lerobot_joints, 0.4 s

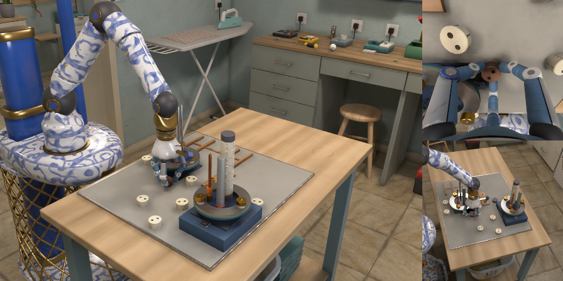R joints -33 29 -28 113 19 43 114, 473 72 859, -1 -1 -100, -51 -86 1, 31, tips 0 -24 146, 18 10 145, -22 14 146. Torso joints 486. Base. Camera 1227 -717 1538, -53 72 -45, 80 60 1
{"j1.pos": -33.3, "j2.pos": 29.3, "j3.pos": -28.5, "j4.pos": 112.8, "j5.pos": 19.4, "j6.pos": 43.2, "j7.pos": 113.9, "grip.pos": 22, "thumb_x.pos": 0.0, "thumb_y.pos": -24.2, "thumb_z.pos": 146.3, "index_x.pos": 18.0, "index_y.pos": 10.5, "index_z.pos": 145.1, "middle_x.pos": -21.7, "middle_y.pos": 14.1, "middle_z.pos": 146.3, "t1.pos": 486.5, "forward.pos": 0.0, "left.pos": 0.0, "turn_left.pos": 0.0}

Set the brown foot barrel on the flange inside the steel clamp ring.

{"j1.pos": -34.6, "j2.pos": 26.4, "j3.pos": -29.8, "j4.pos": 111.6, "j5.pos": 17.1, "j6.pos": 47.0, "j7.pos": 115.0, "grip.pos": 11, "thumb_x.pos": 0.0, "thumb_y.pos": -18.9, "thumb_z.pos": 144.9, "index_x.pos": 16.1, "index_y.pos": 9.7, "index_z.pos": 144.3, "middle_x.pos": -17.9, "middle_y.pos": 8.0, "middle_z.pos": 144.5, "t1.pos": 486.6, "forward.pos": 0.0, "left.pos": 0.0, "turn_left.pos": 0.0}
